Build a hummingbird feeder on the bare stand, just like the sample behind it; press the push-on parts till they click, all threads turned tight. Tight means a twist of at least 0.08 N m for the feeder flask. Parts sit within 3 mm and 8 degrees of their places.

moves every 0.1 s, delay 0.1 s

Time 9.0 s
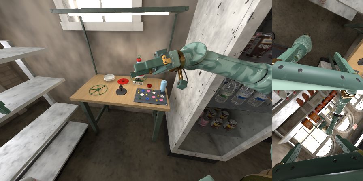C537 R499537316407520469517448416110e615542304 L395563283500600500500500600110e370523217 E482537

R525546500538478476500
R531542507534480475500
R534536513530482475500
R537529518526484475500
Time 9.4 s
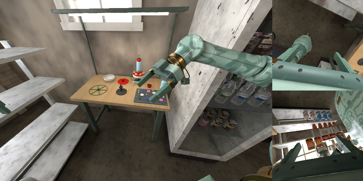C537 R510556317431564467535489407110e612537306 L395563283500600500500500600110e370523217 E482537

R537522520522486475500
R537515521519488476500
R535509521516491478500
R533504519514493480500
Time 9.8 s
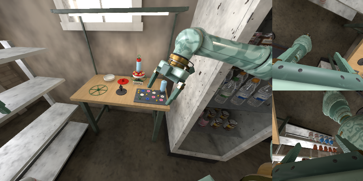C537 R525565325462590480552503414110e610531306 L395563283500600500500500600110e370523217 E482537

R531501517511495481500
R527498514509496483500e496492501
R523496512507497486500
R519495510506498488500
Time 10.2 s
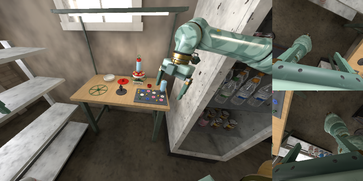C537 R537565332486599493559503419110e608526306 L395563283500600500500500600110e370522217 E482537

R516495508505499490500
R513496505504500493500e498496500
R509497503502500495500e499498500
R505498502501500497500e498499501
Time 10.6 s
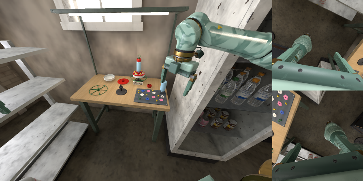C537 R543564335498600499560501420110e608524306 L395563283500600500500500600110e370523217 E482537

hold
hold
hold
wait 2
E508501
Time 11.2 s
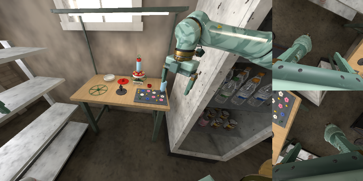C537 R544563336500600500560500420110e607523306 L395563283500600500500500600110e370522217 E482537

E530502
E556503
E570504
E560504
